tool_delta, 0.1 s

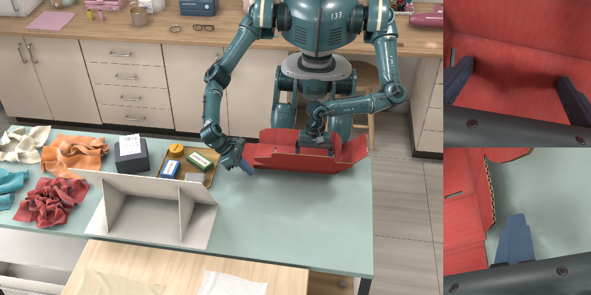R 26 1245 1273, 62 76 -17, -26 0 -96, 0. L 256 1255 1314, -4 97 -24, -98 1 20, 100. Base. Camera 1273, -4 66 75, 100 6 0

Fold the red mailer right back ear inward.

R508489514499500501501 L496500509500499499500
